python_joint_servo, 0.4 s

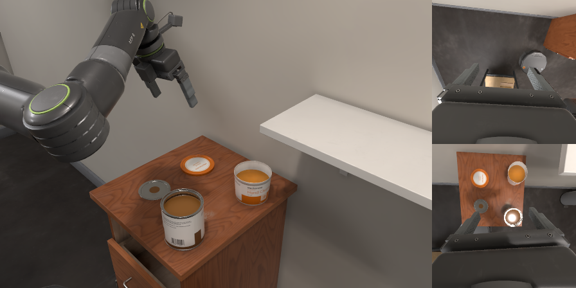R joints 22 91 121 88 -91 30, 443 -433 367, 36 -4 -93, 10 -99 8, 110. L joints -52 146 23 -17 104 138, 471 640 530, 0 0 -100, 0 -100 0, 110. Torso joints 855. Camera -31 -1058 723, 59 61 -53, 71 -70 -1
right.servo_j([0.378, 1.588, 2.119, 1.536, -1.592, 0.516])
right.gripper.move(0.110)
left.servo_j([-0.901, 2.554, 0.403, -0.293, 1.814, 2.416])
left.gripper.move(0.110)
torso.move(0.855)

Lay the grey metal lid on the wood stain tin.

right.servo_j([0.355, 1.288, 2.220, 1.166, -1.534, 0.588])
